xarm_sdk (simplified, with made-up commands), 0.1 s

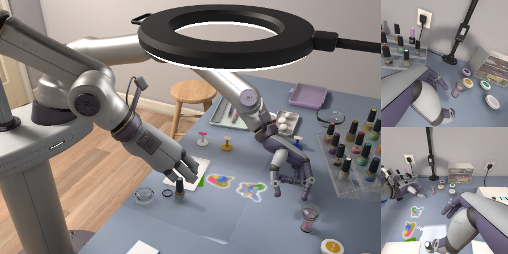R 605 148 164, -17 52 -84, 99 7 -16, 62, tips 16 12 137, 26 91 138, 6 91 137, -11 31 88. L 785 359 54, 43 -64 -64, -74 -65 16, 23, tips 16 -19 137, 25 -82 138, 6 -36 99, -11 -31 88. Camera 1043 -270 641, -59 61 -53, 72 69 0
right.set_servo_cartesian([605.0, 148.1, 164.0, -169.4, -31.7, 88.3])
right.set_gripper_position(498)
right.move_thumb(16.5, 12.4, 137.1)
right.move_index(26.1, 90.6, 138.1)
right.move_middle(5.5, 90.9, 137.5)
right.move_ring(-10.9, 30.7, 88.3)
left.set_servo_cartesian([784.9, 358.8, 53.8, 166.1, -49.0, -38.2])
left.set_gripper_position(189)
left.move_thumb(16.4, -19.3, 136.7)
left.move_index(25.3, -82.5, 138.5)
left.move_middle(5.5, -36.0, 98.6)
left.move_ring(-10.9, -30.8, 88.5)

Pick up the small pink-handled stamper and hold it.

right.set_servo_cartesian([622.1, 163.4, 152.9, -171.7, -24.6, 90.4])
right.set_gripper_position(499)
right.move_thumb(16.6, 12.0, 137.1)
right.move_index(26.2, 90.8, 138.1)
right.move_middle(5.5, 90.3, 137.7)
right.move_ring(-10.9, 30.7, 88.5)
left.set_servo_cartesian([810.7, 363.7, 54.1, 165.8, -50.0, -34.0])
left.set_gripper_position(192)
left.move_thumb(16.4, -19.0, 137.2)
left.move_index(25.4, -82.7, 138.5)
left.move_middle(5.5, -36.2, 99.3)
left.move_ring(-10.9, -30.6, 88.9)
